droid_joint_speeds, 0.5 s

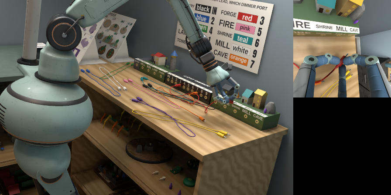R joints 18 40 100 98 -21 -7, 576 -291 95, 36 -51 -78, -50 -81 30, 10, tips 0 -14 132, 10 5 132, -12 7 133. Torso joints 311. Base. Camera -437 -1158 539, 54 77 -34, 84 -54 11

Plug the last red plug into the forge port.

[0.00, -0.11, 0.30, -1.62, 0.19, 1.18, 1.00, 0.000, -0.004, 0.002, 0.004, 0.003, 0.003, -0.002, 0.004, 0.002, 0.000, 0.000, 0.000, 0.000]
